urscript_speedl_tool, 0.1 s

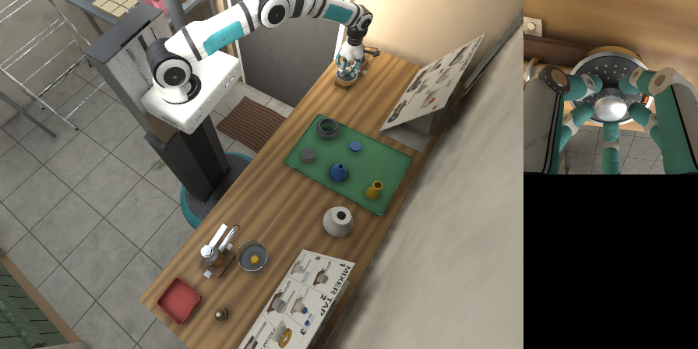R 310 980 989, 0 100 0, -99 0 -17, 39, tips 0 -28 146, 26 -8 146, 17 22 146, -16 22 146, -27 -8 146. Base. Camera 1066, -8 90 44, 100 8 0

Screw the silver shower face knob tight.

speedl(in_tool([0.000, 0.000, 0.000, -0.01, 0.00, 0.59]), a=5)
rq_move(203)
set_thumb([0.000, 0.000, 0.000])
set_index([-0.010, 0.000, 0.000])
set_middle([-0.010, -0.010, 0.000])
set_ring([0.010, -0.010, 0.000])
set_little([0.000, 0.000, 0.000])
set_base([0.000, 0.000, 0.00])
